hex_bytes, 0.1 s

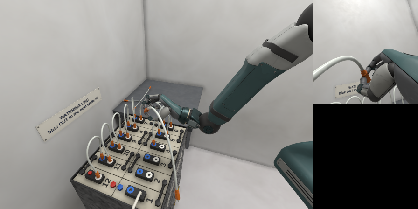R -53 314 445, -95 31 -11, -29 -64 71, 4, tips 18 32 107, 19 57 107, 7 46 62. Base. Camera 1479, 0 54 84, 100 1 0

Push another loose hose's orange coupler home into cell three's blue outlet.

800800800800800800FFF8008267E67FD7DA7E6800800800800800800
